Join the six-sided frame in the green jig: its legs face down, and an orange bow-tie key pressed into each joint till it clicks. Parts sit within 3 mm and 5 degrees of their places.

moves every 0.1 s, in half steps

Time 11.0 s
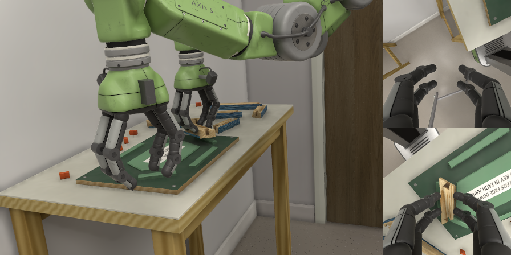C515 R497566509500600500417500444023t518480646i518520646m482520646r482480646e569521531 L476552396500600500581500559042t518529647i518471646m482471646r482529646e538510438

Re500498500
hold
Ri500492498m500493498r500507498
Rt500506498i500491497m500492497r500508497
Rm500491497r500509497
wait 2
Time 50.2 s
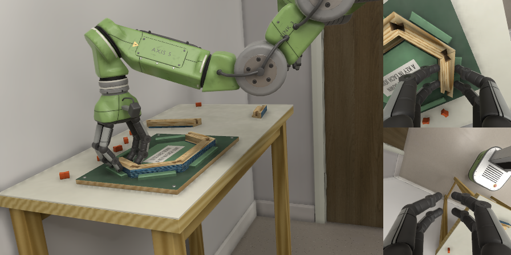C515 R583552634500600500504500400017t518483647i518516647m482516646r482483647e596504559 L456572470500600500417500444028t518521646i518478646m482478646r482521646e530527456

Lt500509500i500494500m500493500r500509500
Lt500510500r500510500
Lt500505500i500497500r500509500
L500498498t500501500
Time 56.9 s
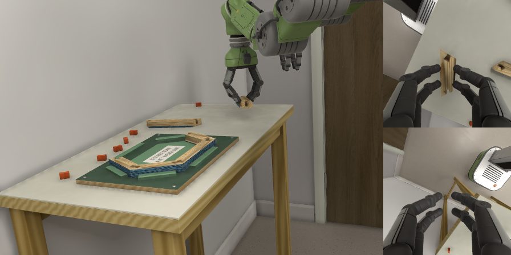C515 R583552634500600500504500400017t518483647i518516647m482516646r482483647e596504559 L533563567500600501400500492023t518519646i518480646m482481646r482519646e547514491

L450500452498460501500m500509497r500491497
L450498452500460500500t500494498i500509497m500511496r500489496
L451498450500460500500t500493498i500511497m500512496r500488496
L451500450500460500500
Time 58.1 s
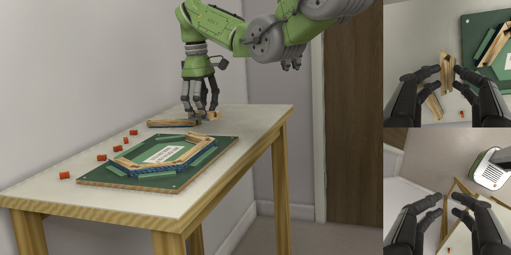C515 R583552634500600500504500400017t518483647i518516647m482516646r482483647e596504559 L500563537500600500447501415023t518519646i518480646m482481646r482519646e541515473

L451500450500460502500r500491497
L450498452500460500500t500494498i500509497m500510496r500490496
L450500452500460500500i500510497m500511496r500489496
L452502455500460502500t500493498
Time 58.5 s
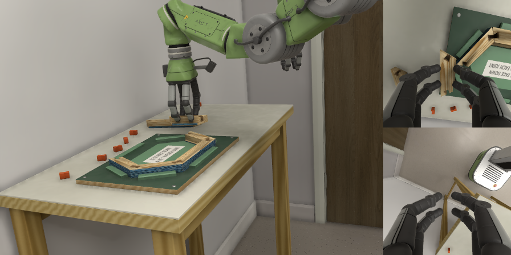C515 R583552634500600500504500400017t518483647i518516647m482516646r482483647e596504559 L489563527500600500474501404023t518519646i518480646m482481646r482519646e539514469

L454504455500460502500i500511497m500512496r500488496
L459506458500462500500
L469508467500466500500
L482508481500476500500i500510497m500511497r500489497
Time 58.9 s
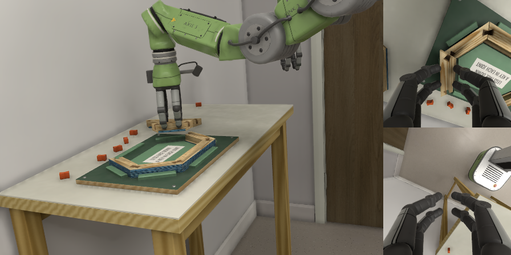C515 R583552634500600500504500400017t518483647i518516647m482516646r482483647e596504559 L480565519500600500501500400023t518519646i518480646m482481646r482519646e537514468

L490506489500486502500t500494498i500509497m500510497
L497502495500494502500r500490497
Li500508497m500509497
Lt500495498i500508498r500491497
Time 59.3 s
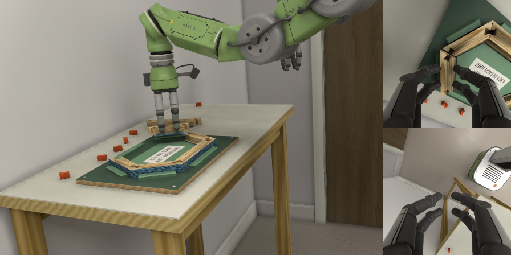C515 R583552634500600500504500400017t518483647i518516647m482516646r482483647e596504559 L479566518500600500508500400023t518519646i518480646m482480646r482519646e537514467

Li500507498
hold
L500500498
Li500509497
hold
Lt500494498m500510497r500490496
L502502499
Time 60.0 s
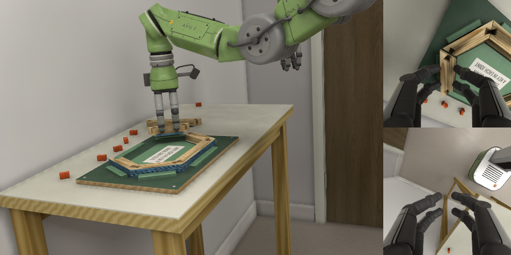C515 R583552634500600500504500400017t518483647i518516647m482516646r482483647e596504559 L479566518500600500508500400023t518519646i518480646m482480646r482519646e537514467

L502506499500502500500r500489496
L503508497i500509497
L501510494t500493498i500510497m500511497
L501512494
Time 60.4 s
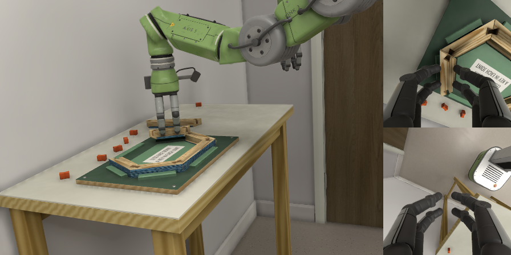C515 R583552634500600500504500400017t518483647i518516647m482516646r482483647e596504559 L479568517500600500507500400023t518519646i518480646m482480646r482519646e537515467

L501512494
L501510496
L501510496t500494498i500509497m500510497r500490497
L500510498
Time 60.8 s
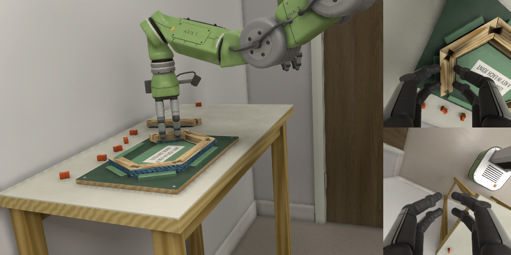C515 R583552634500600500504500400017t518483647i518516647m482516646r482483647e596504559 L479570517500600500507500400023t518519646i518480646m482480646r482519646e537516467

L500508498t500496499i500506498m500507498r500493498
L500506498t500499499i500502499m500502499r500498499
Lt500501500i500499500m500499500r500501500
Lt500501500i500499500m500499500r500501500
Lt500502500i500498500m500498500r500502500
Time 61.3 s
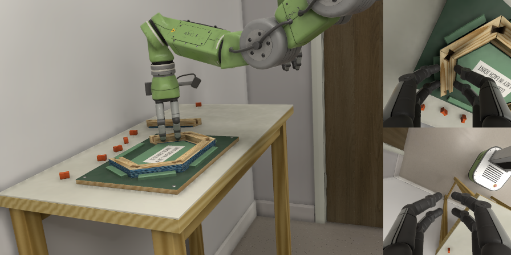C515 R583552634500600500504500400017t518483647i518516647m482516646r482483647e596504559 L479571517500600500507500400026t518520646i518479646m482479646r482521646e537517467

Lt500502500i500497500m500498500r500502500
Lt500506500i500494500m500494500r500506500
Lt500507500i500494500m500493500r500507500
hold
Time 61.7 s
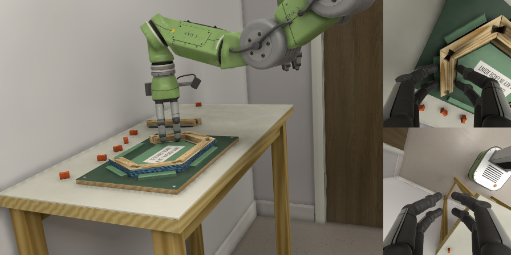C515 R583552634500600500504500400017t518483647i518516647m482516646r482483647e596504559 L479572517500600500507500400038t518527646i518473646m482473646r482526646e537517467

Li500497500
hold
L501488496i500499500
L502476499i500500501
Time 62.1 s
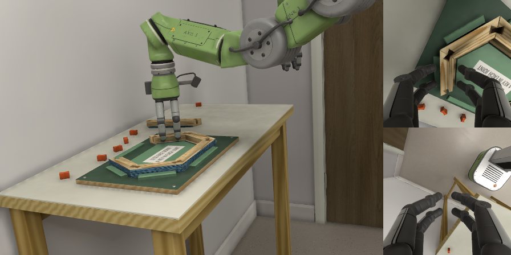C515 R583552634500600500504500400017t518483647i518516647m482516646r482483647e596504559 L479570517500600500507500400041t518528646i518471646m482471646r482528646e537516467

L501468504500502500500i500500501
L500468516500504500500
L499472543500508500500
L500482570500514500500t500501501
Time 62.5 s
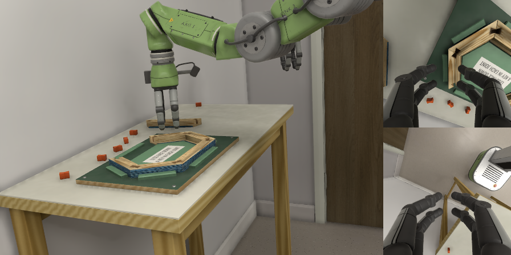C515 R583552634500600500504500400017t518483647i518516647m482516646r482483647e596504559 L479564523499600500502500400041t518528646i518471647m482471646r482528646e535513470

L498490595500518500500
L497496607500520500500
L498498613502522500500
L500502612502522500500
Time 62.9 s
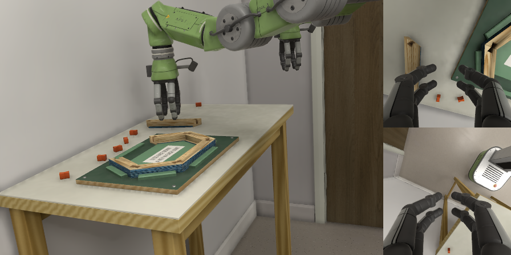C515 R583553634500600500504500400017t518483647i518516647m482516646r482483647e596504559 L478564546500600499487499401042t518529647i518471647m482471646r482528646e528508485

L499506607502520500500
L499510599502518500500
L499510576502514500500
L499508553504512501500
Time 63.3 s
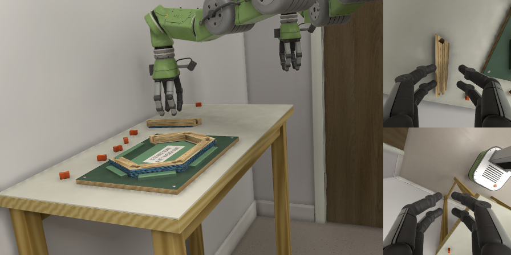C515 R583553634500600500504500400017t518483647i518516647m482516646r482483647e596504559 L478566565500600499476499403042t518529647i518471647m482471646r482528646e521500501

L499504527
L502502509
hold
hold
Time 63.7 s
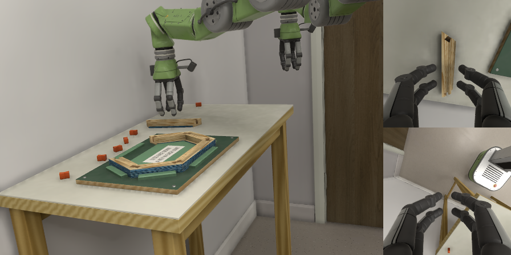C515 R583552634500600500504500400017t518483647i518516647m482516646r482483647e596504559 L478567568500600500474500404042t518529647i518471647m482471646r482528646e521499504

hold
hold
L499506498
L499512496
L501518496
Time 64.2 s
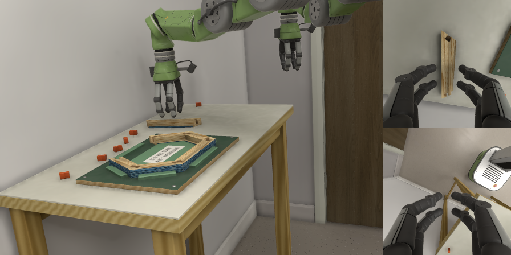C515 R583553634500600500504500400017t518483647i518516647m482516646r482483647e596504559 L478568568500600500474500404042t518529647i518471647m482471646r482528646e521499504

L501522496t500496500i500503500m500502501r500498501
L501522496t500494500i500505500m500504501r500496501
L501520496t500494500i500505500m500505500r500496500
L500514498t500494500i500505500m500506500r500495500
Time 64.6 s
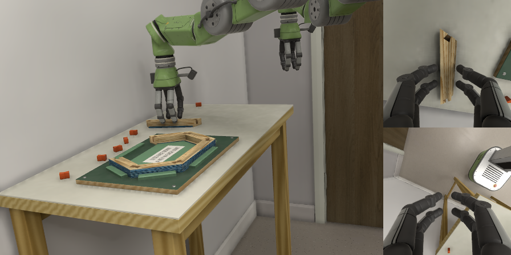C515 R583552634500600500504500400017t518483647i518516647m482516646r482483647e596504559 L478573568500600500474500404033t518524647i518475647m482474647r482526647e520501504

L500506498t500495500i500505500m500506500r500494500
L502502499i500504500m500505500r500495500
Lt500495498i500507498m500507498r500493498
Lt500492498i500510497m500510497r500491497
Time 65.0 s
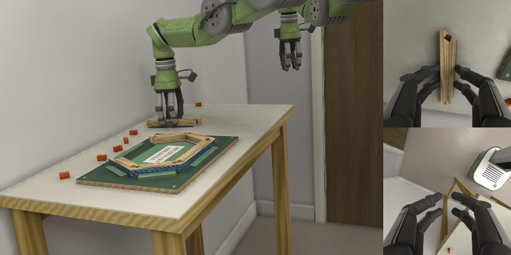C515 R583552634500600500504500400017t518483647i518516647m482516646r482483647e596504559 L478574568500600500474500404025t518520647i518479647m482479647r482520647e520501504

L501498496t500494498i500507498m500506498r500494498
L501496496t500496499i500505499m500504499r500497499
L500482498t500497499i500504499m500503499r500498499
L501468496t500498499i500503499m500502499r500499499
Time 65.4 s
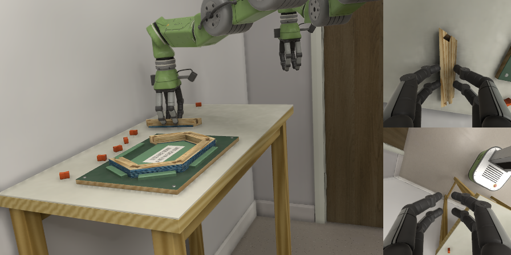C515 R583552634500600500504500400017t518483647i518516647m482516646r482483647e596504559 L478573568500600500474500404024t518519647i518479647m482480647r482520646e520501504

L500456492500496500500i500502499m500501499
L498454485500490500500t500498499r500499500e500496492
L491462469500478500500t500496499i500505499m500504499r500497500e501508482
Re500502502 L488476449498468500500t500494498i500508497m500507498r500494498e502512468
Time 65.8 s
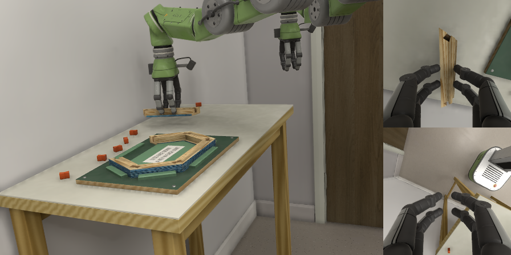C515 R583552634500600500504500400017t518483647i518516647m482516646r482483647e596504559 L477565565500600500482500402024t518519646i518479646m482479646r482520646e521501501

L483488431498462500500t500493498i500510497m500509498r500492498
L480494425500460500500t500494498i500509497m500508498r500493498
L479500420500458500500i500508498m500506498r500494498
L479500420500458500500t500495498i500507498r500495498
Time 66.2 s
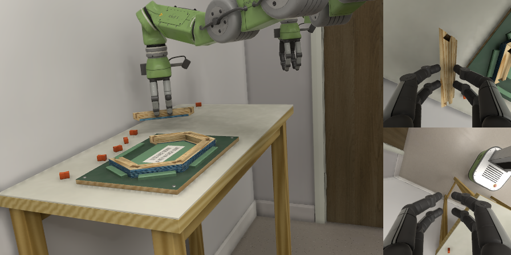C515 R583552634500600500504500400017t518483647i518516647m482516646r482483647e596505559 L473563550499600500510500401023t518519646i518480646m482480646r482520646e522505491

L479500420500460500500i500506499m500505499r500496499
L479498420500460500500t500496499m500504499
L479498420498460500500t500495499i500507498m500505499r500495499
L479498422498460500500
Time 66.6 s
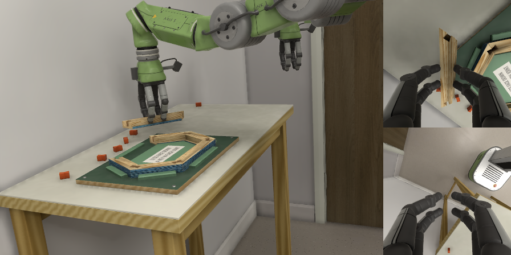C515 R583552634500600500504500400017t518483647i518516647m482516646r482483647e596505559 L469563536499600501536501407023t518519646i518480647m482480646r482520646e524507481

L479500422500460500500
L479500420500460500500t500496498i500505498m500504499r500497499
L479500420500460500500t500497499i500504499m500503499r500498499
L479500422498460500500t500498499i500503499m500501500r500499500
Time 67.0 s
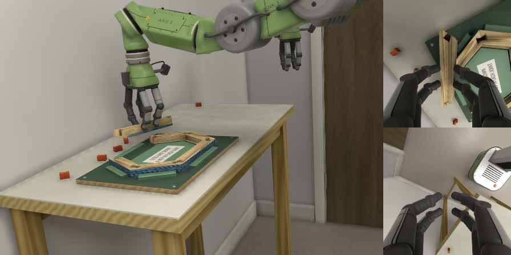C515 R583552634500600500504500400017t518483647i518516647m482516646r482483647e596505559 L464563518500600501564501423024t518519646i518480646m482480646r482520646e526508472

L479500422498460500500t500497499i500504499m500502499r500498499
L480502425500460500500t500496499i500505499m500504499r500497499
L484508434500462500500r500496499
L487510447500466500500t500495499i500506498m500505499r500495499
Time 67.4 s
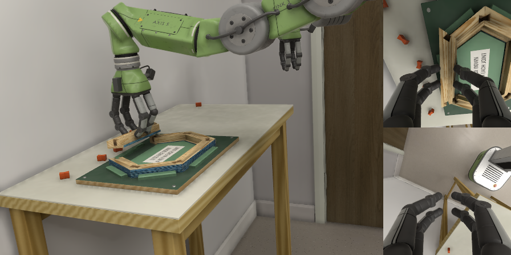C515 R583552634500600500504500400017t518483647i518516647m482516646r482483647e596505559 L460564504500600501582500442024t518519647i518479646m482480646r482520646e527509466

L492510467498476500500r500496499
L496506483498486500500t500496499m500504499
L500502494500494502500t500497499i500504499m500503499r500498500
L500500498500498502500t500498499i500503499m500501499r500499500
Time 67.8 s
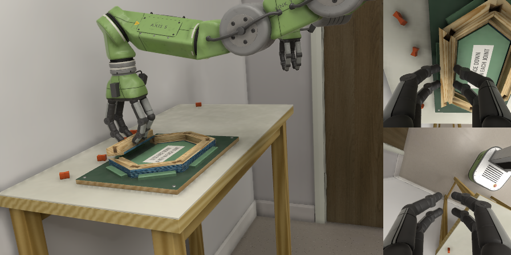C515 R583552634500600500504500400017t518483647i518516647m482516646r482483647e596505559 L458566498500600500590500456023t518519647i518480646m482480646r482520646e527509464

Li500502499m500501500r500499500
Lt500498499r500500499
Lt500497499i500503499r500498499
Lt500496499i500505499m500504499r500497499
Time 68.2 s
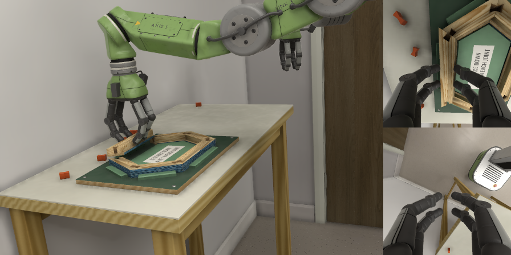C515 R583552634500600500504500400017t518483647i518516647m482516646r482483647e596505559 L458566498500600500590500456024t518519647i518479646m482479647r482521646e527509464

Lt500495498i500507498m500506498r500495499
Li500508498r500494499
Li500507498r500496499
Lm500505499
Lr500496499
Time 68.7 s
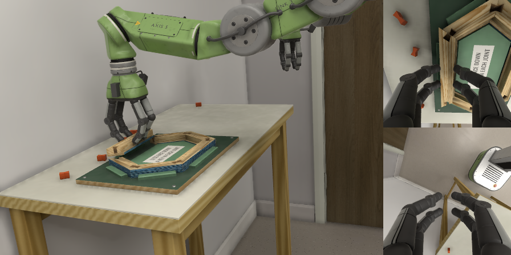C515 R583552634500600500504500400017t518483647i518516647m482516646r482483647e596505559 L458566498500600500590500456023t518519646i518480646m482480646r482520646e527509464

L500502498500502500500
L501506496
L503508497
L505510497502502500500
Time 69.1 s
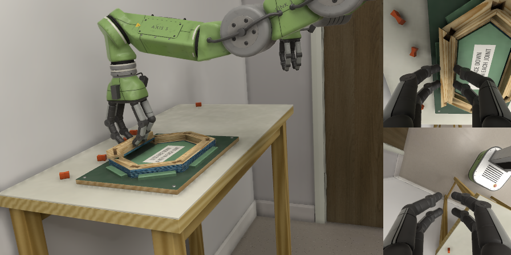C515 R583552634500600500504500400017t518483647i518516647m482516646r482483647e596505559 L458567498500600500590500455023t518519646i518480646m482480647r482520646e527510464

L507512498
L505512495
L503512497
L501512496
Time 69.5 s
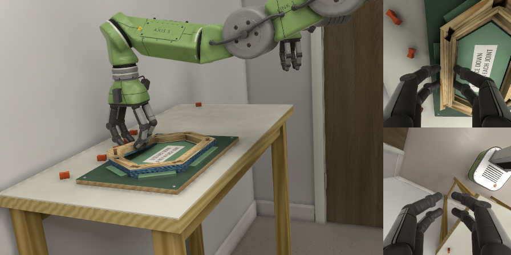C515 R583552634500600500504500400017t518483647i518516647m482516646r482483647e596505559 L459569498499600500589501455023t518519646i518480646m482480647r482519646e528511464

L503514497
L503516497500500498500t500496499i500505499r500497500
L501518496t500499500i500502500m500502500r500499501
Lt500501500i500499500m500499500r500501500
